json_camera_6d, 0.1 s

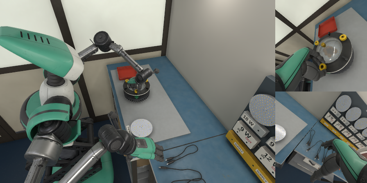R 23 245 607, 1 74 67, 96 -19 19, 96, tips 15 -12 123, 21 106 124, 4 106 125, -13 107 122, -28 104 102. L -6 -8 1054, 1 74 67, 57 55 -62, 17, tips 14 -30 125, 24 -61 125, 6 -63 126, -10 -43 56, -22 -42 51. Base. Camera 1605, -1 -74 -67
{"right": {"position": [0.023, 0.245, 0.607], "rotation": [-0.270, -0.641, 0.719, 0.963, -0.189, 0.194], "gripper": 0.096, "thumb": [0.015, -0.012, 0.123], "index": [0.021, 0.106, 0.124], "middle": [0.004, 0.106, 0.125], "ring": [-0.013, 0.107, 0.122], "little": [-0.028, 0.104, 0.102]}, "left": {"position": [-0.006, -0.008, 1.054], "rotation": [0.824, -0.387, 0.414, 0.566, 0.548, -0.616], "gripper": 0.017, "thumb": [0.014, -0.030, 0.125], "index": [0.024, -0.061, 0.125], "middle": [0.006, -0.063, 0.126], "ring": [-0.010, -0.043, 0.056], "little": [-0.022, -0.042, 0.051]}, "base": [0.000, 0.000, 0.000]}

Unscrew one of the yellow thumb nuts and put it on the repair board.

{"right": {"position": [0.022, 0.245, 0.606], "rotation": [-0.270, -0.641, 0.718, 0.963, -0.189, 0.193], "gripper": 0.096, "thumb": [0.015, -0.012, 0.123], "index": [0.021, 0.106, 0.124], "middle": [0.004, 0.106, 0.125], "ring": [-0.013, 0.107, 0.122], "little": [-0.028, 0.104, 0.102]}, "left": {"position": [-0.007, -0.009, 1.053], "rotation": [0.827, -0.383, 0.412, 0.562, 0.551, -0.616], "gripper": 0.003, "thumb": [0.014, -0.035, 0.123], "index": [0.023, -0.059, 0.125], "middle": [0.006, -0.060, 0.125], "ring": [-0.010, -0.043, 0.056], "little": [-0.021, -0.041, 0.051]}, "base": [0.000, 0.000, 0.000]}
